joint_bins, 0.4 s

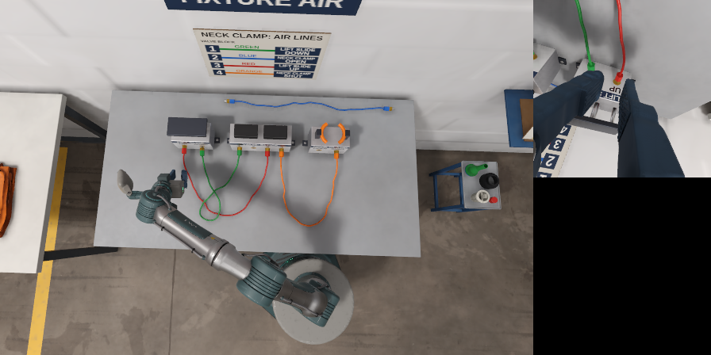R joints -39 29 72 -30 64 68, 630 339 168, 49 -18 -85, 34 94 -1, 24. Torso joints 17. Base. Camera 332 99 1310, 16 -6 -99, -33 -95 0

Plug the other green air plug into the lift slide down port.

155 135 139 134 102 112 68 128 128 128 128
